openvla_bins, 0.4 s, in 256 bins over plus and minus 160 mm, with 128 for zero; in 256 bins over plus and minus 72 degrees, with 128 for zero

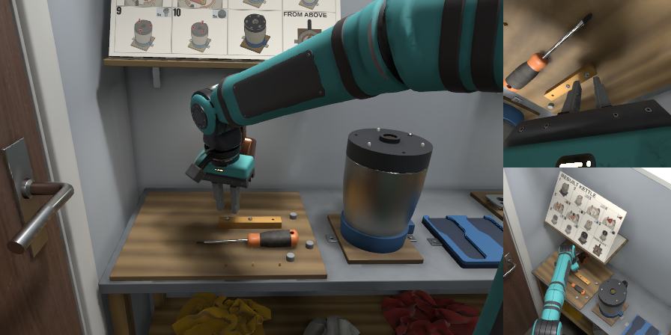R -51 81 774, 4 84 55, -94 -16 30, 23. Base. Camera 451, 3 -91 -41

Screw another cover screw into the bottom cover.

127 130 129 128 127 128 54 128 128 128
